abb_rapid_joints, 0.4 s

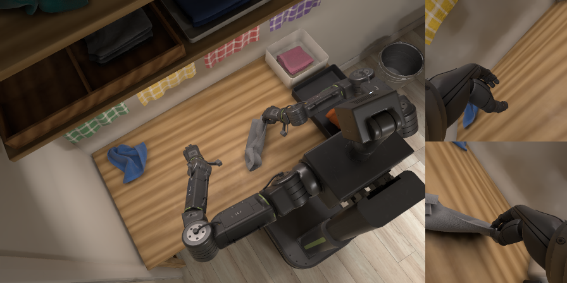R joints 50 27 -88 116 13 -73 69, 422 26 897, 8 4 -100, 91 42 8, 0, tips 15 40 101, 20 48 106, 3 46 104, -11 41 103, -24 44 92. L joints 24 96 -53 122 41 -27 51, 429 381 970, 10 -2 -99, -98 14 -10, 42, tips 12 -12 104, 18 -67 105, 3 -67 105, -10 -67 102, -23 -69 92. Torso joints 802. Base. Camera -59 452 2288, 36 -11 -93, -52 -85 -10
T_ROB_R: MoveAbsJ [50.4,27.0,-88.0,115.9,12.7,-73.0,69.1], vmax, fine, tool0;
T_ROB_R: g_MoveTo 0.0;
T_ROB_R: Set_thumb [14.5,39.7,101.5];
T_ROB_R: Set_index [20.2,47.7,105.7];
T_ROB_R: Set_middle [3.4,46.1,104.3];
T_ROB_R: Set_ring [-10.7,41.0,102.5];
T_ROB_R: Set_little [-23.6,43.5,92.2];
T_ROB_L: MoveAbsJ [24.0,95.9,-53.4,122.4,41.3,-26.7,51.3], vmax, fine, tool0;
T_ROB_L: g_MoveTo 42.3;
T_ROB_L: Set_thumb [12.3,-12.0,104.4];
T_ROB_L: Set_index [17.8,-66.8,105.5];
T_ROB_L: Set_middle [3.4,-67.1,105.1];
T_ROB_L: Set_ring [-10.4,-67.2,102.3];
T_ROB_L: Set_little [-22.9,-69.0,91.6];
Set_torso [801.9];
Set_base [0.0,0.0,0.0];

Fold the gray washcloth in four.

T_ROB_R: MoveAbsJ [57.8,23.7,-84.9,117.7,19.6,-79.2,69.1], vmax, fine, tool0;
T_ROB_R: Set_thumb [17.1,62.6,87.4];
T_ROB_R: Set_index [16.2,29.5,97.3];
T_ROB_R: Set_middle [3.9,38.7,100.6];
T_ROB_L: MoveAbsJ [22.6,97.1,-52.1,121.4,48.1,-23.3,42.7], vmax, fine, tool0;
T_ROB_L: Set_thumb [12.4,-11.7,104.5];
T_ROB_L: Set_index [17.8,-66.9,105.7];
T_ROB_L: Set_middle [3.3,-67.2,105.1];
T_ROB_L: Set_ring [-10.5,-67.7,102.3];
T_ROB_L: Set_little [-23.1,-69.0,91.4];
